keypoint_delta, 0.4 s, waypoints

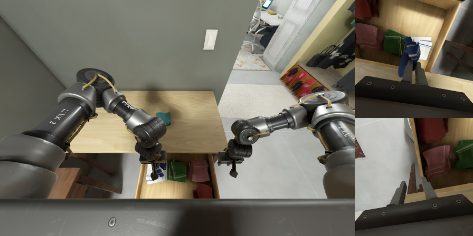R 257 674 203, 0 100 0, -100 0 0, 40. L -104 614 187, 0 100 4, -100 0 0, 8. Base. Head 0 52. Camera 1505, 0 79 61, 100 0 0

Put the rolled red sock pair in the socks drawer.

R500500500 L551515477506501499497501499 B501500500
